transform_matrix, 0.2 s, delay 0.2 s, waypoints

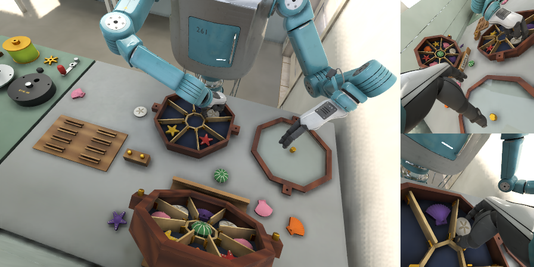R 391 80 24, -4 3 -100, -68 73 5, 32, tips 15 15 124, 15 78 125, 6 44 64. L 480 354 132, 0 0 -100, -71 71 0, 96, tips 15 12 123, 21 -106 124, 4 -106 125. Base. Camera 886 115 629, -54 -8 -84, -26 96 7
right matrix: -0.728 -0.685 -0.036 0.391 -0.686 0.727 0.034 0.080 0.003 0.050 -0.999 0.024; gripper: 0.032; thumb: 0.015 0.015 0.124; index: 0.015 0.078 0.125; middle: 0.006 0.044 0.064
left matrix: -0.706 -0.708 0.002 0.480 -0.708 0.706 0.001 0.354 -0.002 0.000 -1.000 0.132; gripper: 0.096; thumb: 0.015 0.012 0.123; index: 0.021 -0.106 0.124; middle: 0.004 -0.106 0.125
base: 0.000 0.000 0.000

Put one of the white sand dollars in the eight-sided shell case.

right matrix: -0.728 -0.660 -0.184 0.388 -0.685 0.702 0.193 0.083 0.002 0.266 -0.964 0.031; gripper: 0.034; thumb: 0.015 0.013 0.124; index: 0.015 0.080 0.125; middle: 0.006 0.045 0.064
left matrix: -0.701 -0.713 -0.003 0.480 -0.713 0.701 0.002 0.354 0.001 0.004 -1.000 0.132
base: 0.000 0.001 0.000
